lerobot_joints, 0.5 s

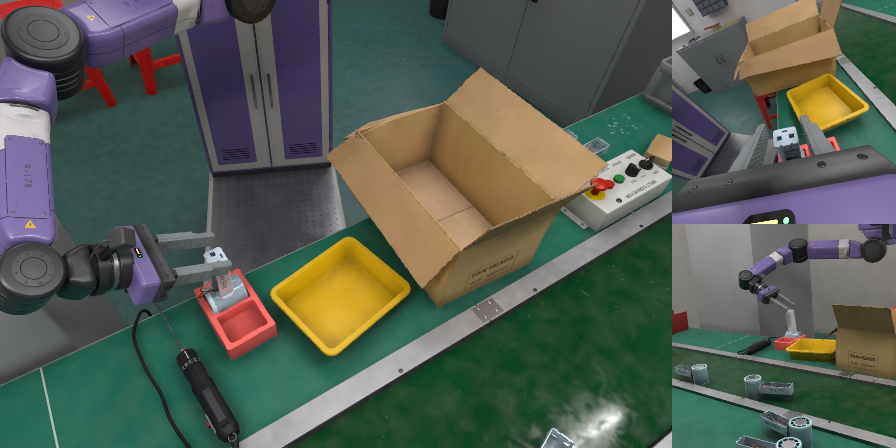R joints 50 96 -118 63 -17 97 68, 786 -70 186, -44 75 -50, 89 44 -13, 50. Torso joints 336. Camera 1284 59 802, -65 9 -75, 13 99 0
{"j1.pos": 50.4, "j2.pos": 96.2, "j3.pos": -117.9, "j4.pos": 63.4, "j5.pos": -17.0, "j6.pos": 97.3, "j7.pos": 68.3, "grip.pos": 46, "t1.pos": 336.4}

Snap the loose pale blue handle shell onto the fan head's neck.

{"j1.pos": 49.7, "j2.pos": 90.8, "j3.pos": -119.8, "j4.pos": 59.7, "j5.pos": -20.3, "j6.pos": 96.7, "j7.pos": 64.6, "grip.pos": 46, "t1.pos": 336.4}
